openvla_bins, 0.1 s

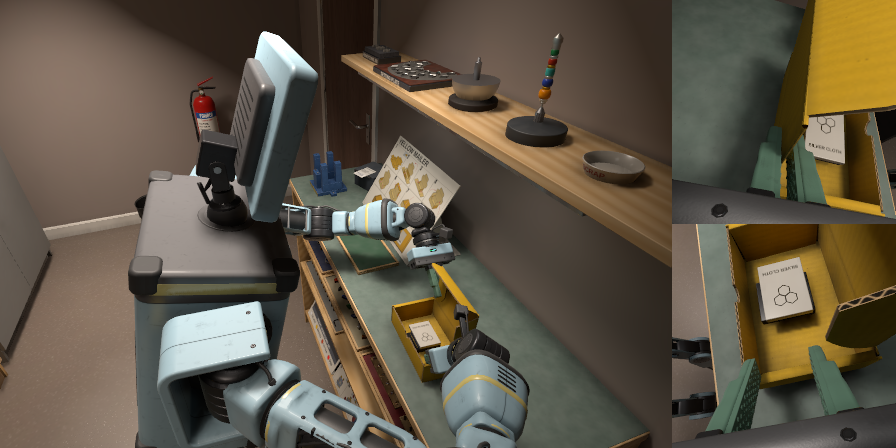R 235 299 935, -13 31 94, 97 -16 18, 44. L 269 175 1065, 19 93 -31, -97 13 -23, 7. Base. Camera 848, -3 -83 -55

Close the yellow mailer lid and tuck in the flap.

128 128 128 128 128 128 103 128 129 127 128 129 128 1 128 128 128
